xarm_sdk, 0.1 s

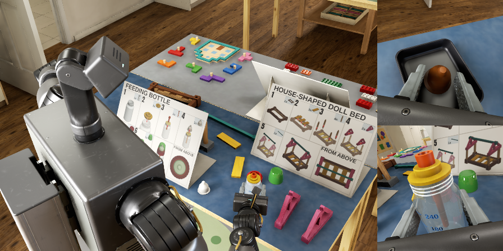R 565 22 72, 74 65 -19, 66 -75 0, 59. L 296 900 27, 25 73 -63, 95 -32 0, 48. Base. Camera -191 -753 1197, 43 66 -61, 81 -58 -6
right.set_servo_cartesian([565.2, 21.9, 72.4, 179.1, -79.0, 42.3])
right.set_gripper_position(455)
left.set_servo_cartesian([295.6, 900.1, 26.6, 179.9, -50.9, 71.4])
left.set_gripper_position(370)
base.move(0.0, 0.0, 0.0)

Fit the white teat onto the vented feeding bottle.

right.set_servo_cartesian([565.1, 22.0, 72.5, 178.8, -79.0, 42.5])
right.set_gripper_position(346)
left.set_servo_cartesian([295.5, 900.5, 27.6, 179.9, -50.9, 71.4])
